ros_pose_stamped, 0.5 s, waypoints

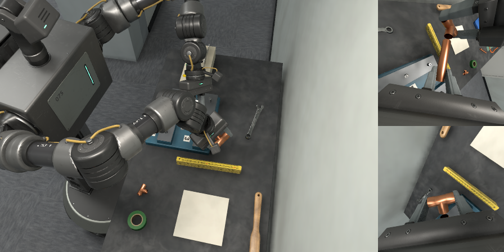R 616 52 162, 36 28 -89, -46 -78 -43, 58. L 508 121 166, 28 -58 -77, -46 -78 42, 21. Base. Camera 746 -449 1083, -23 48 -85, 93 38 -4
right_pose: {position: {x: 0.6163, y: 0.0516, z: 0.1618}, orientation: {x: -0.933, y: 0.273, z: -0.139, w: 0.189}}
right_gripper: {position: 0.0578}
left_pose: {position: {x: 0.5078, y: 0.1206, z: 0.1656}, orientation: {x: 0.921, y: -0.187, z: 0.208, w: 0.272}}
left_gripper: {position: 0.0211}
base: {forward: 0.0000, left: 0.0000, turn_left: 0.000}

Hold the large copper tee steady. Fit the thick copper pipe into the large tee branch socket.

right_pose: {position: {x: 0.6161, y: 0.0516, z: 0.1619}, orientation: {x: -0.933, y: 0.273, z: -0.139, w: 0.189}}
right_gripper: {position: 0.0477}
left_pose: {position: {x: 0.5191, y: 0.1132, z: 0.1654}, orientation: {x: 0.919, y: -0.190, z: 0.209, w: 0.275}}
left_gripper: {position: 0.0000}
base: {forward: -0.0001, left: 0.0000, turn_left: 0.000}
